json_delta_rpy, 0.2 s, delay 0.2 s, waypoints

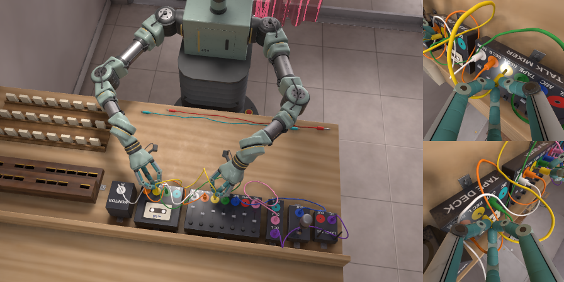R 732 -147 98, 58 54 -61, 46 39 80, 3, tips 0 -14 147, 7 2 143, -8 2 143. L 730 86 106, 43 -44 -79, -61 50 -61, 8, tips 0 19 147, 8 -1 143, -8 -1 143. Base. Camera 1314 124 1511, -49 -5 -87, -13 99 1

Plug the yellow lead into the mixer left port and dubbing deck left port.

{"right": {"position": {"x": -1.7, "y": -0.6, "z": -5.3}, "rotation": {"roll": 0.0, "pitch": 0.1, "yaw": 0.0}, "grip": 0.00, "thumb": {"thumb_x": 0.0, "thumb_y": -0.5, "thumb_z": -0.3}, "index": {"index_x": -10.6, "index_y": -3.1, "index_z": -6.5}, "middle": {"middle_x": 11.1, "middle_y": -2.0, "middle_z": -6.3}}, "left": {"position": {"x": 0.1, "y": 0.2, "z": -0.2}, "rotation": {"roll": -0.2, "pitch": -0.5, "yaw": 0.0}, "grip": 0.00, "thumb": {"thumb_x": 0.0, "thumb_y": 0.8, "thumb_z": -0.5}, "index": {"index_x": -10.2, "index_y": 1.4, "index_z": -5.0}, "middle": {"middle_x": 10.2, "middle_y": 2.4, "middle_z": -5.7}}, "base": {"forward": 0.1, "left": -0.7, "turn_left": 0.0}}
